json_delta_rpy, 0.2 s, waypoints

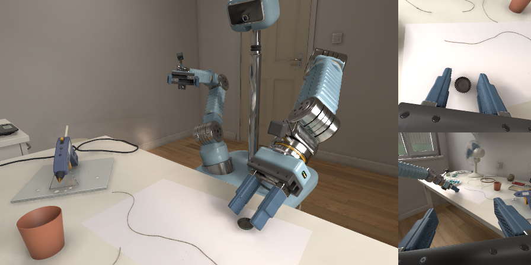R 275 -128 964, 64 76 -8, 77 -63 14, 94. L 596 373 776, 77 -17 -62, -22 -98 0, 44. Camera 912 575 1033, -68 -68 -28, -69 72 -4

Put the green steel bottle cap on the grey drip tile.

{"right": {"position": {"x": 0.1, "y": 0.0, "z": 0.0}}, "left": {"position": {"x": 0.1, "y": 0.1, "z": -5.6}}}
